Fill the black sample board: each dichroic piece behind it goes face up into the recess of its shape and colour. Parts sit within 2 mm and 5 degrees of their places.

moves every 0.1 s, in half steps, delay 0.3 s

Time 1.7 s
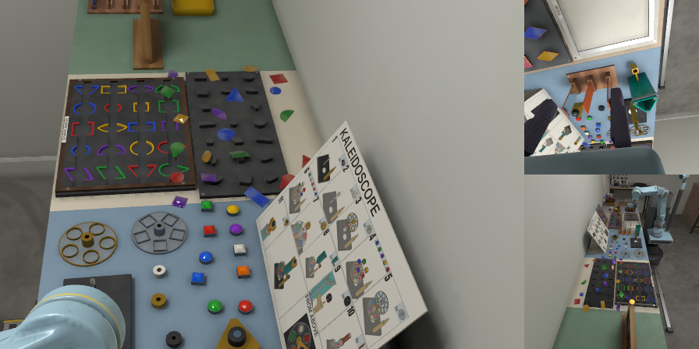C542 R466668320500600500401500486072e398626277

hold
R500496500
R500488500e500488500
R500476500e500474500
R500466500e500462500
R500456500e500460500
R500448500e502460500
R500452500e502460500
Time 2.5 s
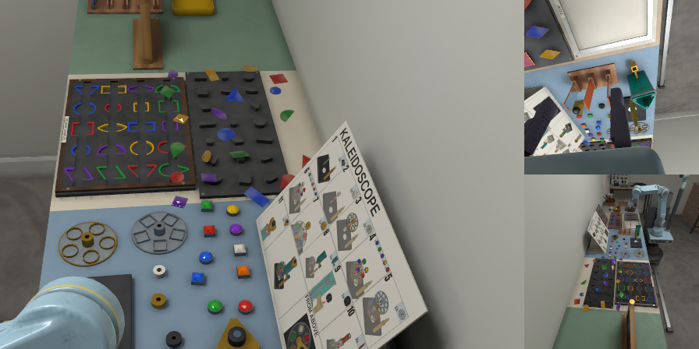C542 R466664320500600500401500486072e398623277

R500458500e500458500
R500460500e500458502
R500460500e500458500
R500458500e500458500
R500458500e500458500
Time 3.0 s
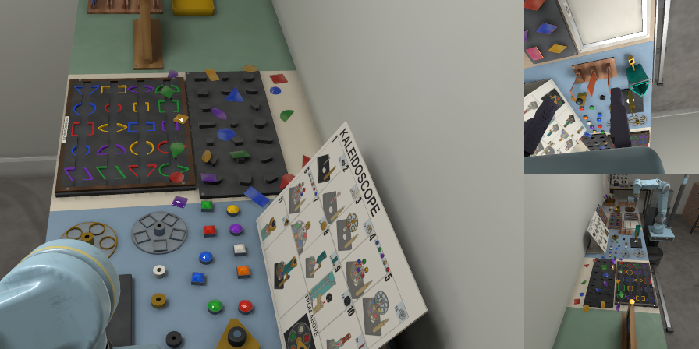C542 R466651320500600500401500486072e398612277

R500458500e500458500
R500460500e500460500
R500460500e500460500
R500462500e500460500
R500460500e500460500
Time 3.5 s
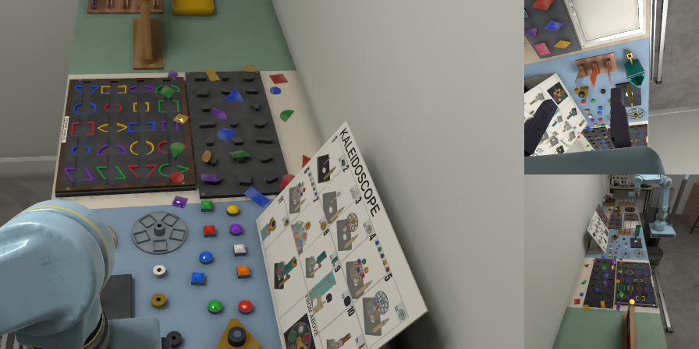C542 R466640320500600500401500486072e398600277

R500462500e500460500
R500460500e500460500
R500464500e500460500
R500474500e500460500
R500486500e500474500
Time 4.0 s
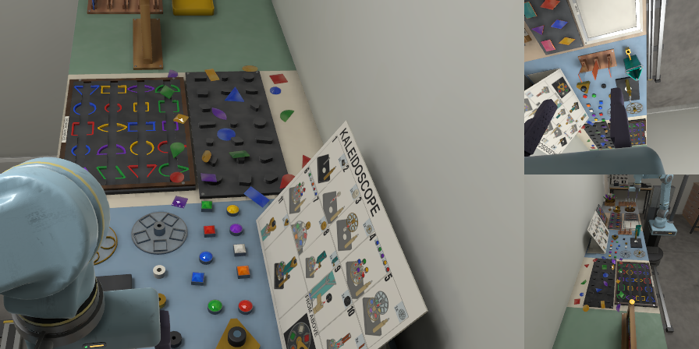C542 R466629320500600500401500486072e398589277

hold
hold
hold
hold
hold
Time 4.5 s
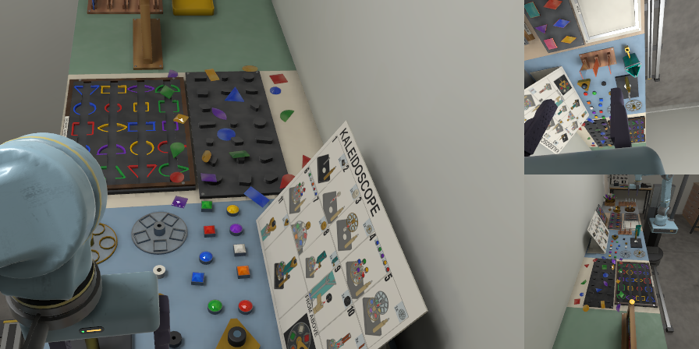C542 R466624320500600500401500486072e398582277

B501500499
B504500498
B508500495
B513500492
B517500489
B522500487
B526500484
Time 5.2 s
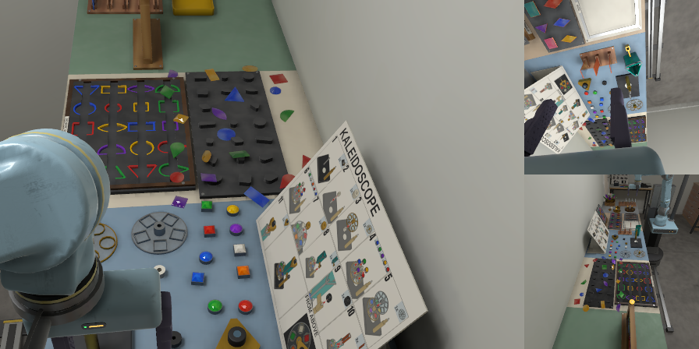C542 R467624321500600500401500487072e398582278

B530501482
B534502479
B539502477
B543502475
B546504473
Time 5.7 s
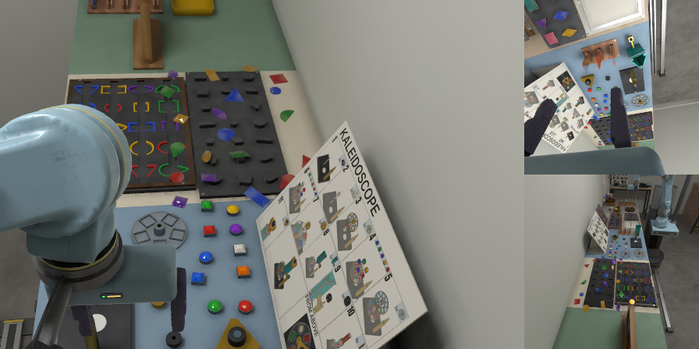C542 R469624329500600500400500492072e398582290

B550506470
B553507468
B556508467
R500500500 B560510466
B562513465
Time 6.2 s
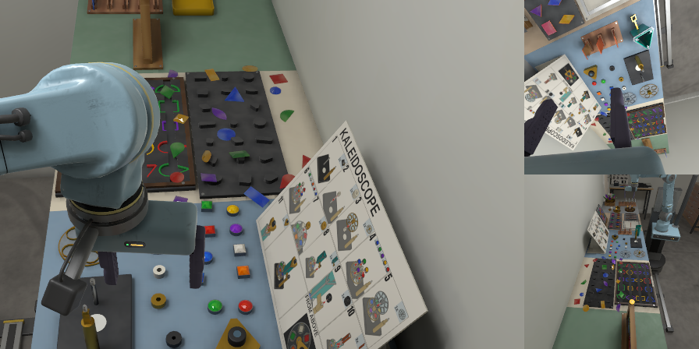C542 R473624345500600500400500503072e398582311

B564515462
B566517461
B568520460
B569523460
B569525460
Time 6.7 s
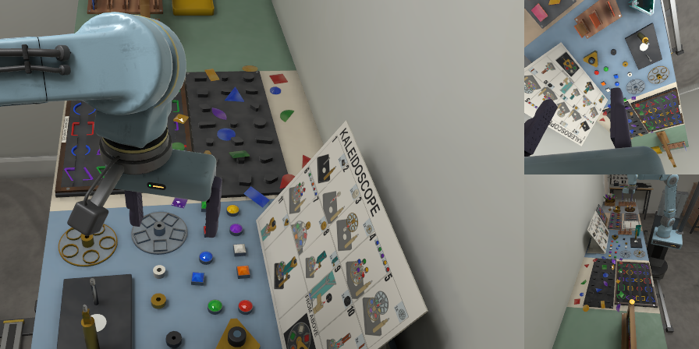C542 R476624365500600500401500516072e398582341

B568527459
B568529459
B568531458
B566534458
B564536459
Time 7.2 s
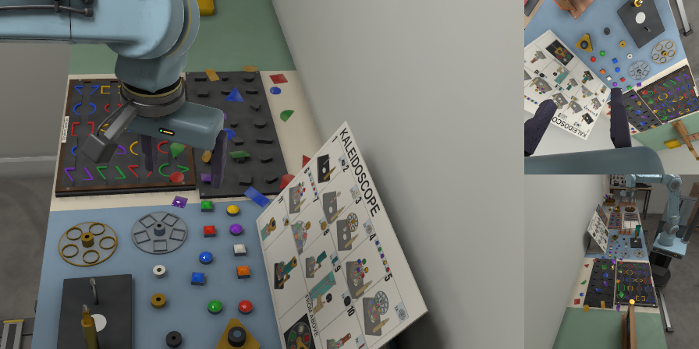C542 R477624387500600500405500531072e396582376

B563537460
B560538461
B557539461
B554539462
B552539463
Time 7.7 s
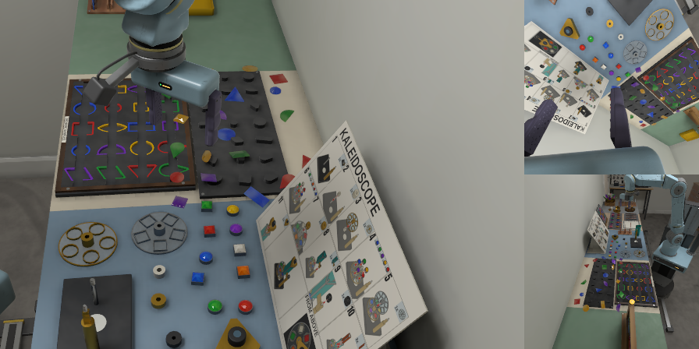C542 R475624410500600500411500546072e395582411

B548539465
B544539466
B541537468
B538536469
B534535471
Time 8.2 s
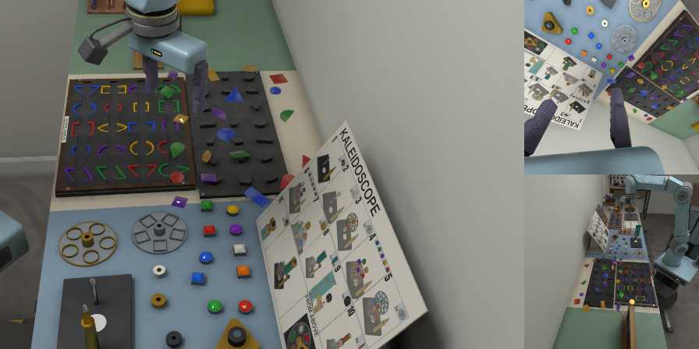C542 R471624428500600500418500558072e392582442

B531533473
B527530476
B523527478
B521524480
B518522483
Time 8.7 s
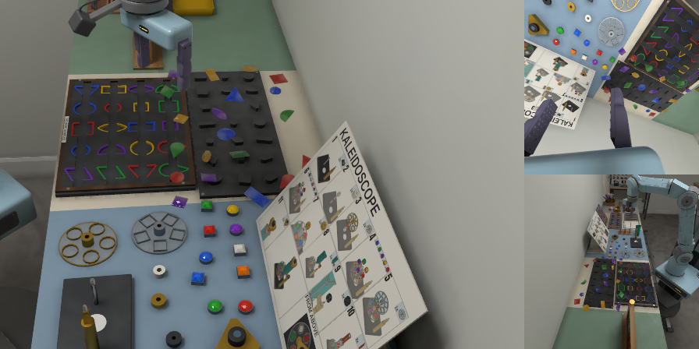C542 R467624442500600500425500567072e390582465

B514519486
B512516488
B510512490
B506508493
B502503496
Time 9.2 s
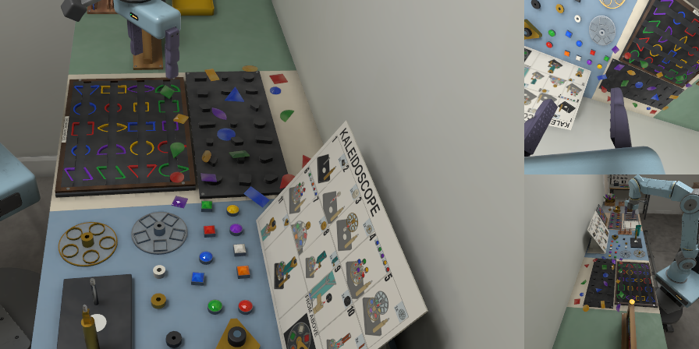C542 R463624450500600500430500571072e388582479

hold
hold
hold
hold
hold
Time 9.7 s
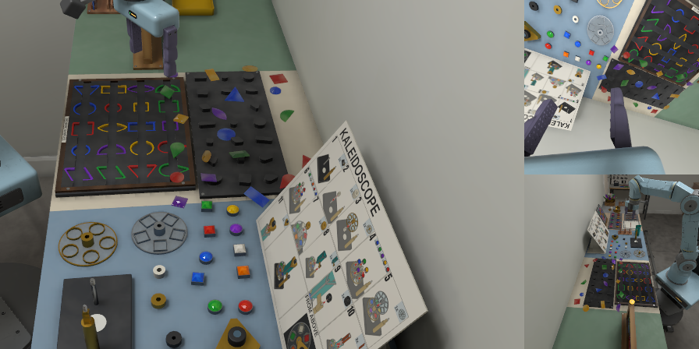C542 R463624451500600500431500573072e388582482

R498502508500502500500
R498506518500506502500
R495516544499514504500
R491528568499520506500
R489540588498524508500
R489552596498526508500
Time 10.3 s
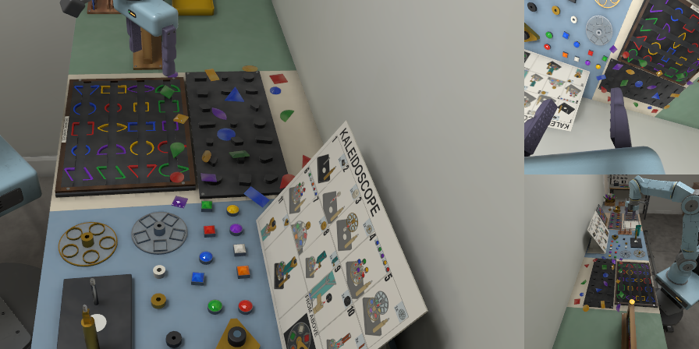C542 R462625453500600500433500574072e387582483

R489560600496524507500
R487564599496526507500
R488570602496526507500
R489572600496526509500
R489576600496526507500
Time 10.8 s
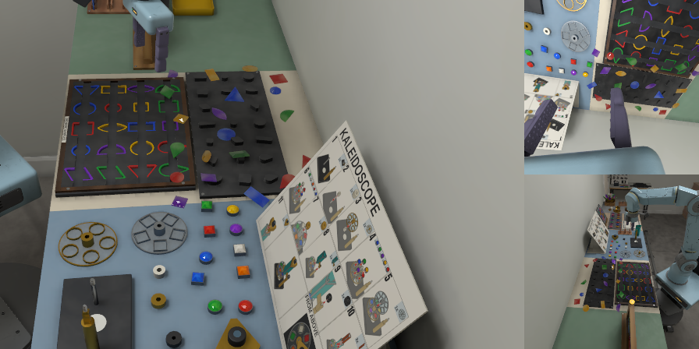C542 R460637476493600499450498587072e383581488

R489578598496526507500
R489572590496524507500
R489564578494522507500
R493544552497516503500
R496522528500510502500
